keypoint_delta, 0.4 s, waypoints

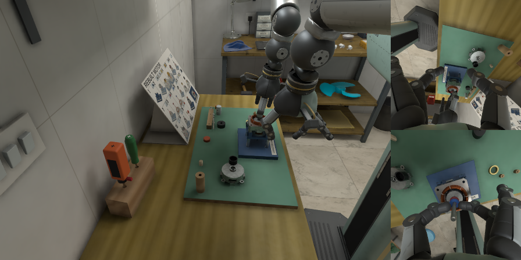R 213 466 745, -11 99 4, 35 0 94, 12, tips 0 -18 129, 23 83 143, 0 12 131, -23 82 143. L 214 380 504, 0 99 17, -100 0 -1, 45, tips 0 32 145, 23 -102 129, 0 -30 146, -23 -102 129. Base. Camera 1459, -2 58 82, 100 4 0

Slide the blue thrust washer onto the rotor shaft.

R500506500504499510496499488t500504498i500500500m500495497r500500500 L500500500496500500505500500t500501500i500500500m500500500r500500500 B500500500
